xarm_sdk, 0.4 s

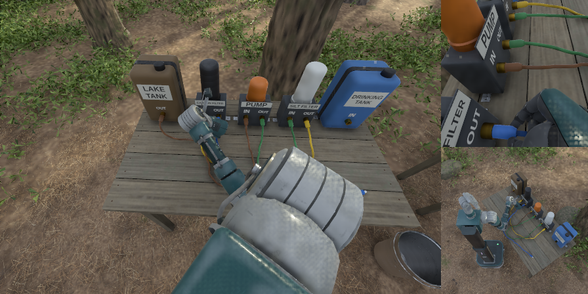R 425 -471 870, 53 -49 -69, -84 -41 -35, 0, tips 10 41 122, 15 66 125, 7 45 63, -10 43 56, -22 41 51. Base. Head -53 56. Camera 90 -55 1461, 34 -45 -83, -80 -60 0
arm.set_servo_cartesian([424.7, -471.5, 869.7, -153.2, -39.1, -81.7])
arm.set_gripper_position(0)
arm.move_thumb(10.5, 41.2, 121.9)
arm.move_index(14.8, 65.5, 125.3)
arm.move_middle(6.6, 45.3, 62.8)
arm.move_ring(-10.1, 43.3, 55.8)
arm.move_little(-22.1, 41.5, 50.8)
base.move(0.0, 0.0, 0.0)
head.move(-53.0, 55.9)

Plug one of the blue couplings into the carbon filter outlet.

arm.set_servo_cartesian([433.2, -480.3, 873.2, -152.3, -39.9, -81.5])
arm.move_thumb(19.3, 69.1, 107.2)
arm.move_index(21.8, 28.0, 107.7)
arm.move_middle(6.5, 44.6, 62.4)
arm.move_ring(-10.3, 43.5, 55.7)
arm.move_little(-21.8, 41.5, 50.7)
base.move(0.3, -0.3, 0.0)
